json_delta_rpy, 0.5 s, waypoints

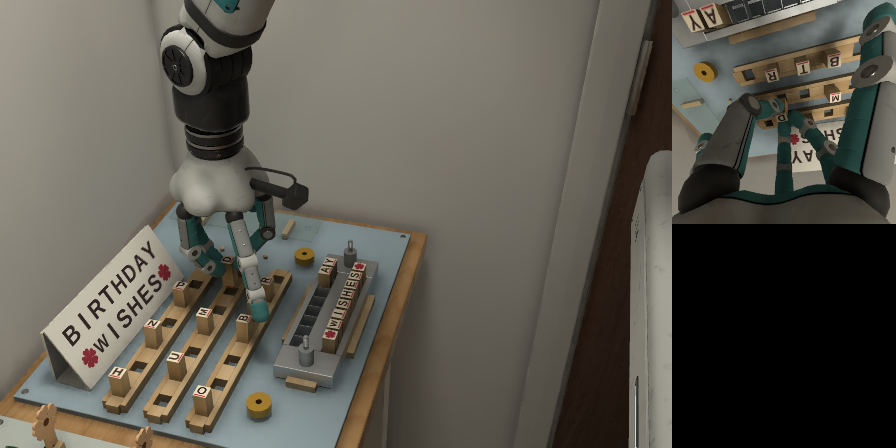R 572 -188 60, 0 0 -100, 91 42 0, 11, tips 0 -14 146, 105 -34 135, 8 10 146, -8 12 147, -104 -34 136. Base. Camera 234 445 597, 25 -78 -57, -95 -31 0

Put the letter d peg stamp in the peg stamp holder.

{"arm": {"position": {"x": -43.7, "y": -8.6, "z": 29.9}, "rotation": {"roll": 0.0, "pitch": 0.1, "yaw": 0.0}, "grip": 0.00, "thumb": {"thumb_x": 0.0, "thumb_y": 1.9, "thumb_z": -1.6}, "index": {"index_x": -3.3, "index_y": 1.8, "index_z": 2.5}, "middle": {"middle_x": -1.0, "middle_y": -1.0, "middle_z": -1.0}, "ring": {"ring_x": 1.7, "ring_y": -2.9, "ring_z": -1.4}, "little": {"little_x": 1.2, "little_y": 0.6, "little_z": 0.9}}, "base": {"forward": 0.0, "left": 0.1, "turn_left": 0.0}}
